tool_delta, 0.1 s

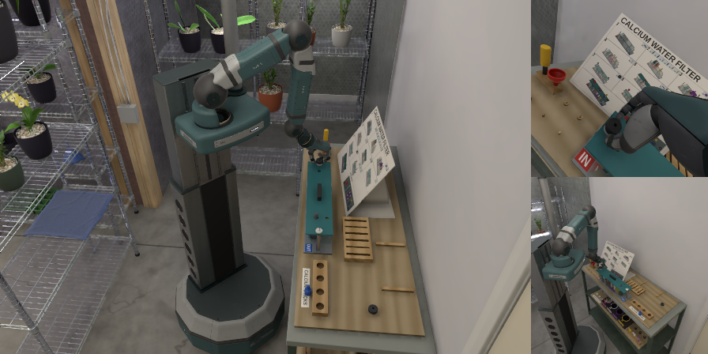R 195 1095 1446, 1 99 15, 100 -3 8, 20, tips 15 23 124, 15 72 125, 6 43 74. Base. Camera 1236, -2 63 77, 100 3 0

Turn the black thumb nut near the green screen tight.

R500500500500504505501t500500501i500500500m500500500 B500500500
